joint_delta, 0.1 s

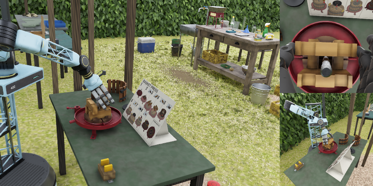R joints 48 62 76 129 81 -37 -45, 641 186 199, 36 36 -86, 71 -71 -1, 128, tips 0 -77 177, 30 95 176, 0 74 180, -30 95 177. Torso joints 534. Base. Camera 1347 -1261 909, -28 88 -38, 94 33 6

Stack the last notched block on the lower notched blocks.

R496501495502482497513485t500528502i500500500m500456499r500500500 B500500500
